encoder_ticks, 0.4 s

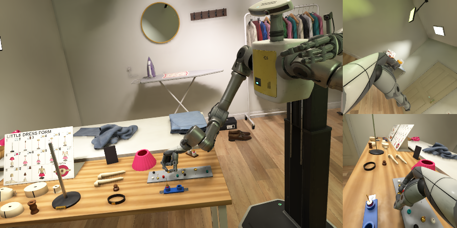R joints 31 7 -55 81 -17 -80 118, 660 9 801, 35 30 -89, 70 -71 3, 2, tips 17 37 122, 19 64 124, 7 47 74, -11 45 66. L joints -35 56 92 140 -114 68 -69, 329 529 1380, 97 -19 -11, -20 -98 -9, 104, tips 9 10 133, 25 -112 135, 6 -113 135, -11 -113 131. Torso joints 783. Base. Camera 800 1211 1481, -15 -94 -30, -97 20 -13
2395,2129,1420,2965,1860,1136,3395,2,17,37,122,19,64,124,7,47,74,-11,45,66,1648,2686,3091,3639,750,2818,1259,104,9,10,133,25,-112,135,6,-113,135,-11,-113,131,783,0,0,2048

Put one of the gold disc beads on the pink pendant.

2437,2143,1410,2987,1934,1209,3280,0,18,41,122,19,61,122,7,47,74,-11,45,66,1648,2686,3092,3639,751,2818,1259,104,9,10,133,25,-112,135,6,-113,135,-11,-113,131,784,0,0,2048
